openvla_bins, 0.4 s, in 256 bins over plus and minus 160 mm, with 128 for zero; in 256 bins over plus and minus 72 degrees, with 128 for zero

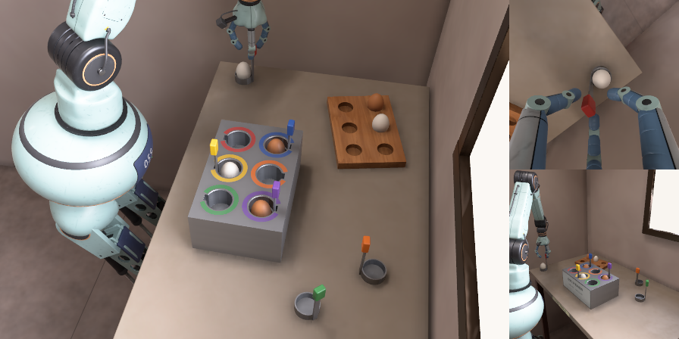R -13 -336 1588, 0 66 75, -10 -74 66, 45, tips 0 -30 147, 27 16 147, -26 15 146. Base. Camera 1088, -1 -66 -75

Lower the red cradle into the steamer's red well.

130 128 127 128 128 128 70 128 133 128 125 126 128 131 126 128 128 128 128
